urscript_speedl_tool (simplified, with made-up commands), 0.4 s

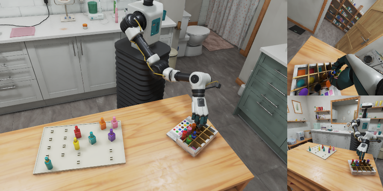R 330 788 741, 1 100 -4, 8 -4 -100, 22, tips 15 29 124, 23 65 126, 6 65 125, -10 40 66, -22 39 59. Base. Camera 923, 4 64 76, 100 -6 0

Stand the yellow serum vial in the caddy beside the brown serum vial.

speedl(in_tool([0.005, -0.003, -0.001, 0.00, -0.01, 0.00]), a=5)
rq_move(197)
set_thumb([0.000, 0.000, 0.000])
set_index([0.000, 0.000, 0.000])
set_middle([0.000, 0.000, 0.000])
set_ring([0.000, 0.000, 0.000])
set_little([0.000, 0.000, 0.000])
set_base([-0.009, -0.046, -0.173])
